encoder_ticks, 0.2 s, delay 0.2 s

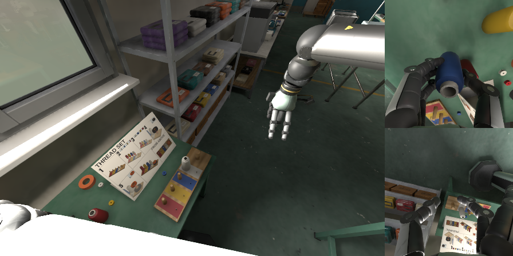R joints 119 31 -123 85 -74 25 -40, 606 -248 1222, 3 0 -100, -100 0 -3, 34, tips 0 -27 145, 23 103 129, 0 25 147, -23 102 130. L joints 58 113 -121 131 -32 -24 -45, 113 468 947, -1 1 -100, 72 70 0, 40, tips 0 31 145, 23 -17 147, 0 -28 146, -23 -15 146. Torso joints 924. Base. Camera 130 14 1649, 66 11 -75, 16 -99 0
3406,2406,644,3015,1204,2329,1593,34,0,-27,145,23,103,129,0,25,147,-23,102,130,2704,3332,677,3535,1686,1776,1538,40,0,31,145,23,-17,147,0,-28,146,-23,-15,146,924,0,0,2048

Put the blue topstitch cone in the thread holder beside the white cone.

3407,2405,644,3014,1203,2330,1593,34,0,-27,145,23,103,128,0,25,147,-23,103,129,2729,3229,740,3622,1555,1687,1796,26,0,15,141,23,-8,144,0,-20,144,-23,-7,144,923,0,0,2048
